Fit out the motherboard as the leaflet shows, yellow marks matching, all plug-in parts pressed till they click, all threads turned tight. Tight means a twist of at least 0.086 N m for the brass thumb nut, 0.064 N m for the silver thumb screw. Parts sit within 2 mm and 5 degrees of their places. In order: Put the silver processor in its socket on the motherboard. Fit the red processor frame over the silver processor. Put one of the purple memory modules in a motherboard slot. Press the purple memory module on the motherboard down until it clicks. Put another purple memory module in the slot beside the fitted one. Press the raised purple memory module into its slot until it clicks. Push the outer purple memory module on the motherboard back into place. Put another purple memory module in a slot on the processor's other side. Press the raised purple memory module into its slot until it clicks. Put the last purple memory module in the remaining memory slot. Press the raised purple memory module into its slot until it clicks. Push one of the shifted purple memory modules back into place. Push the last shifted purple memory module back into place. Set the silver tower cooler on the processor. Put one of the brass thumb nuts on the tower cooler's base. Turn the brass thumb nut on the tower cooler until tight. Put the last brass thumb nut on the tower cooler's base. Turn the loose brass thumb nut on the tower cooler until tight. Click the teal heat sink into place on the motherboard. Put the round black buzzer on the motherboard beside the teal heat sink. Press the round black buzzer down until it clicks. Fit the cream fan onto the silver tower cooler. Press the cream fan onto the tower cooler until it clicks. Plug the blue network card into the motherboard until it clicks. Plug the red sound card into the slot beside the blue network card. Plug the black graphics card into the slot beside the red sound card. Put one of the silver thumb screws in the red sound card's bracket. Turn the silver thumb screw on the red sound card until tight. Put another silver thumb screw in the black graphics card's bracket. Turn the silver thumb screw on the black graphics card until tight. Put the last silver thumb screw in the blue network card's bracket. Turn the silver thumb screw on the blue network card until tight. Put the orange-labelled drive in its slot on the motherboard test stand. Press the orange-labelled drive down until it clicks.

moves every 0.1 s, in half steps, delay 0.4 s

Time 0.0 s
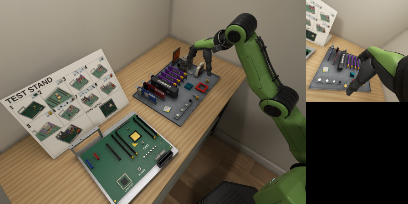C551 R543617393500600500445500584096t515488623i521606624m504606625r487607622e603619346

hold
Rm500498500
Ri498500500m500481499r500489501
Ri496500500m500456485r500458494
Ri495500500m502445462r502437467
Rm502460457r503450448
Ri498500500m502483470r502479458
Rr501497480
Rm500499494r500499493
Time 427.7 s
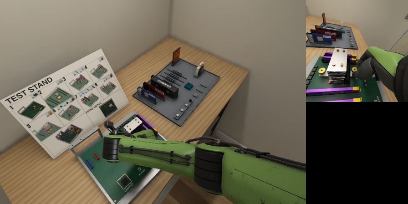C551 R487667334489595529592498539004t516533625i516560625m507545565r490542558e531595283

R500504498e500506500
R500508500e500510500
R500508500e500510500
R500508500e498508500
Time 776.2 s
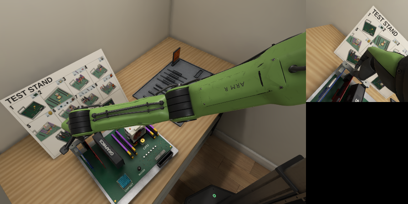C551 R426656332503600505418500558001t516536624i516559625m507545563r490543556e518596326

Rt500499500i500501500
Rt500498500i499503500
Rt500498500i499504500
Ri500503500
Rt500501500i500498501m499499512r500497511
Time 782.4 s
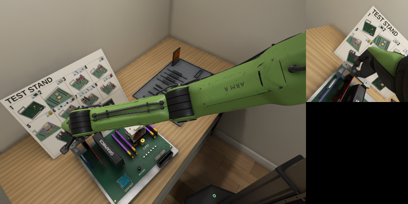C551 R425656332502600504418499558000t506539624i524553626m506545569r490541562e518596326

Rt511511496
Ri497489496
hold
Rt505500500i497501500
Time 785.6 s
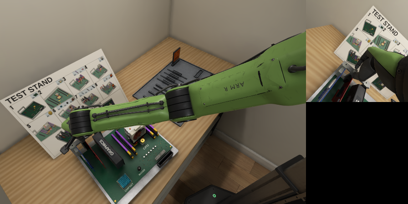C551 R425656332502600504418499558009t515530625i517562625m506545569r490541562e518596326

Rt510511498i494488496
Rt511507499i496492497
Ri496492497
hold
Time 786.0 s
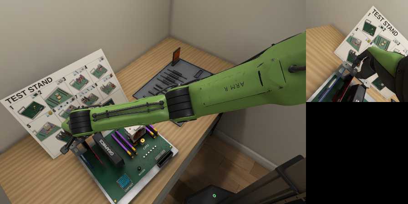C551 R425656332502600504418499558000t504536624i528556625m506545569r490541562e518596326

Rt510508497i496492496
Rt511509497
Rt511510496i496490495
Rt511511496
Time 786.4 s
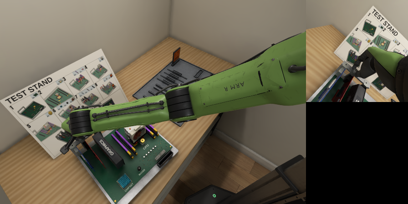C551 R425656332502600504418499558000t507538625i524554626m506545569r490541562e518596326

hold
Rt509513496i500488496
Rt504499500i498501500
Rt503496500i498504500
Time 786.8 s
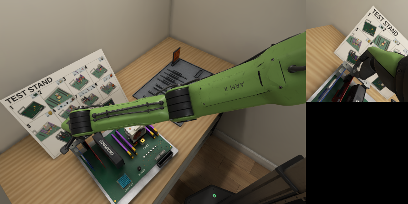C551 R425656332502600504418499558000t508536624i521555625m506545569r490541562e518596326

Rt503495500i499505500
Rt499497500i502503500
Rt493500500i507501500
Rt488504500i510497500
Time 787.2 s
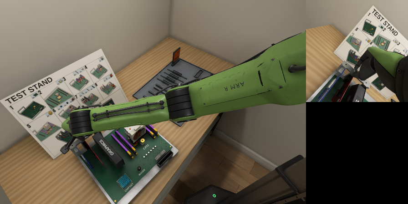C551 R425656332502600504418499558003t514534624i517558626m506545569r490541562e518596326

Rt489506500i510494500
Rt495507499i505493499
Rt503509499i498491498
Rt509512499i494489497
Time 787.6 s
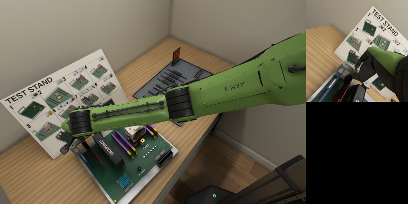C551 R425656332502600504418499558009t513530625i519562626m506545569r490541562e518596326

Rt510511498i494489496
Rt511507499i496492498
Ri497492497
Rt511508498
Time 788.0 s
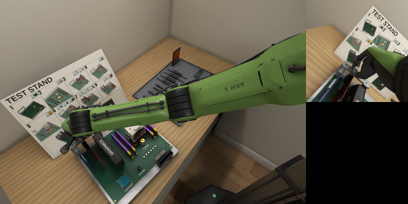C551 R425656332502600504418499558000t504537624i527554625m506545569r490541562e518596326

Rt511509497i496491496
Rt511510496i496491495
Rt511511496i496490495
Rt511512496
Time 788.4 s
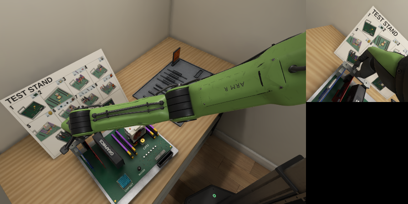C551 R425656332502600504418499558000t507537625i523554626m506545569r490541562e518596326

hold
Ri500488496
Rt503498500i498503500
Rt503495500i499505500
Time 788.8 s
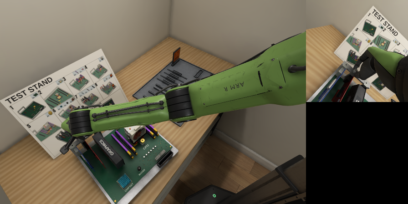C551 R425656332502600504418499558001t510535624i519556626m506545569r490541562e518596326

Rt501496500i501505500
Rt495498500i505502500
Rt490502500i509498500
Rt488505500i510495500
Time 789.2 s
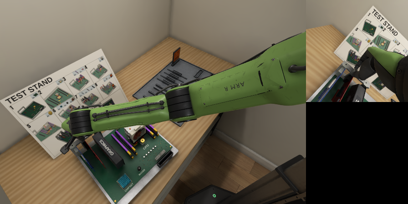C551 R425656332502600504418499558003t514534625i516558626m506545569r490541562e518596326

Rt493507500i507494500
Rt500508499i501493499
Rt507511498i495489497
Rt510511498i494488496
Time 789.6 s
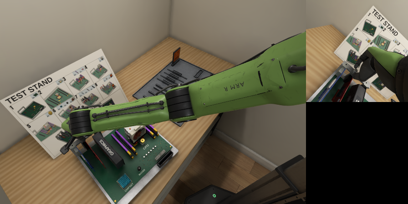C551 R425656332502600504418499558008t511530625i521561626m506545569r490541562e518596326

Rt510506499i496492497
hold
Rt510507498i497492497
Ri496492496
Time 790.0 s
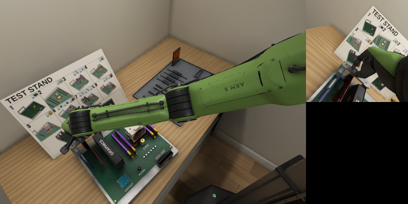C551 R425656332502600504418499558000t506539624i526553625m506545569r490541562e518596326

Rt510509497i495491496
Rt510510496
Rt510511496i497489496
hold
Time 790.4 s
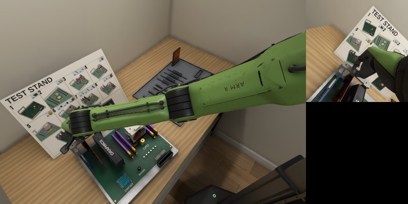C551 R425656332502600504418499558000t508538624i524554626m506545569r490541562e518596326

Rt509513496
Rt504499500i498502500
Rt503496500i498504500
Rt502496499i499505499
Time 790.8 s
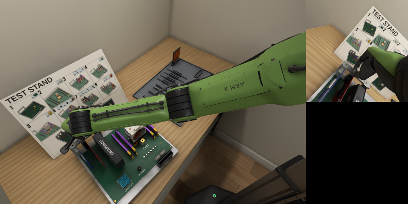C551 R425656332502600504418499558001t511535624i519556626m506545569r490541562e518596326

Rt498497499i503503499
Rt492500500i508500500
Rt488504500i510497500
Rt489506500i509495500
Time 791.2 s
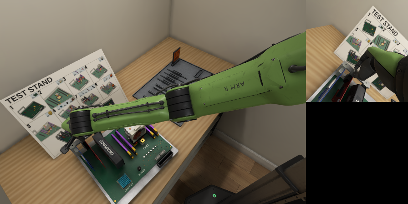C551 R425656332502600504418499558005t515532625i516559626m506545569r490541562e518596326

Rt496508500i503493500
Rt505510499i498490498
Rt510512498i494487496
Rt511507499i495491497
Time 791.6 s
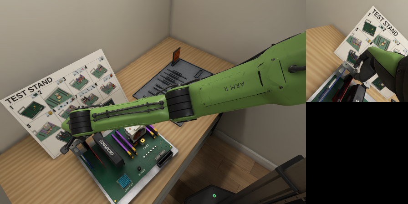C551 R425656332502600504418499558008t511530624i522561626m506545569r490541562e518596326

hold
Rt510507499i496492497
Rt510508498i496492496
Rt511509497i496491496
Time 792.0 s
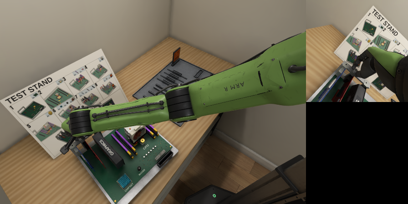C551 R425656332502600504418499558000t506539624i526552625m506545569r490541562e518596326

Rt511510496i496491495
hold
Rt510512496i497489496
hold
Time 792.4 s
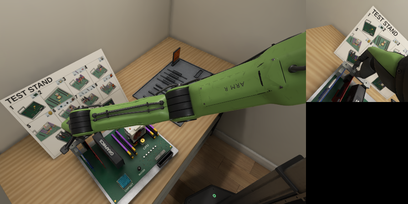C551 R425656332502600504418499558000t508537625i523554626m506545569r490541562e518596326

Rt505500500i498501500
Rt503497500i499503500
Rt502496500i499504500
Rt499497500i501503500
